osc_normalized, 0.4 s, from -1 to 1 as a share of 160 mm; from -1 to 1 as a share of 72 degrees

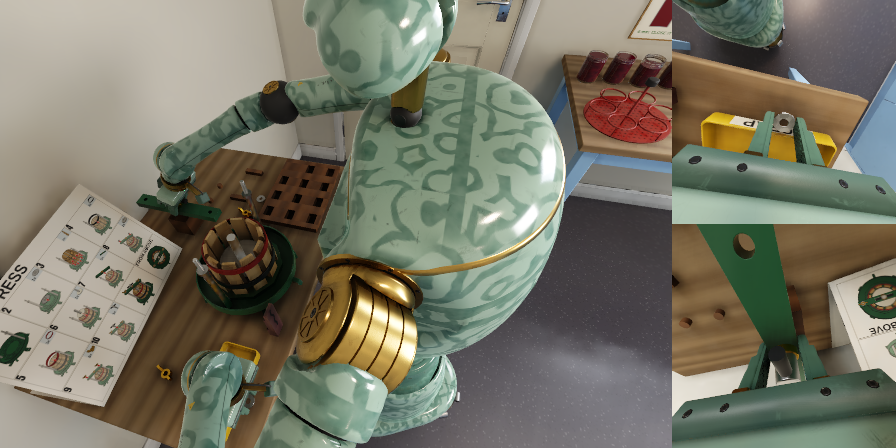R 673 -103 899, 41 0 -91, 0 100 0, 36. L 280 298 840, 0 0 -100, -1 100 0, 27. Base. Camera 15 359 1628, 22 -56 -80, -96 -29 -6

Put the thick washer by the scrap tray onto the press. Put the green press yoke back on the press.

[-0.058, 0.025, 0.221, 0.002, -0.001, 0.046, 0.56, 0.194, -0.263, 0.457, 0.000, 0.000, 0.000, 0.71, 0.000, 0.000, 0.000]
